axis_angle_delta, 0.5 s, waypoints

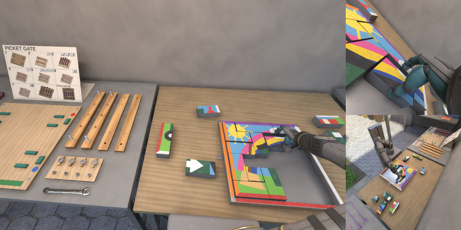R 503 -287 52, 22 0 -98, 98 1 22, 70, tips 13 -4 104, 17 79 106, 3 79 106. Base. Camera 19 163 670, 70 5 -71, 7 -100 0

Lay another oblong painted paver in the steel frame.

position: 1.9 0.1 0.2; rotation: 0.55 -0.84 0.00 0.6; gripper: 5.4; thumb: 0.0 0.7 0.0; index: 0.0 0.0 0.0; middle: 0.0 0.0 0.0
base: 0.0 0.0 0.0
